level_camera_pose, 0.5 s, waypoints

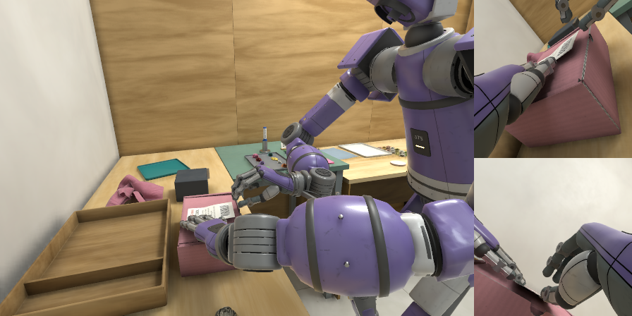R -4 279 549, -85 50 -16, -49 -87 -9, 12, tips 15 33 124, 24 60 125, 6 60 125, -10 40 66. L -65 361 436, -23 93 28, 50 36 -79, 30, tips 56 -104 75, 27 -143 97, 5 -153 102, -18 -144 98. Base. Camera 387, -1 30 95, 100 4 0
R499570387415550484451413491012t500500500i500500500m500500500r500500500 L484590359477593528550536421030t500500500i500500500m500500500r500500500 B500500500

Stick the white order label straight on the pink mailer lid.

R506567394415550484451413491012r500500499 L485588359480594526550533420022i497505506m496509509r501501501
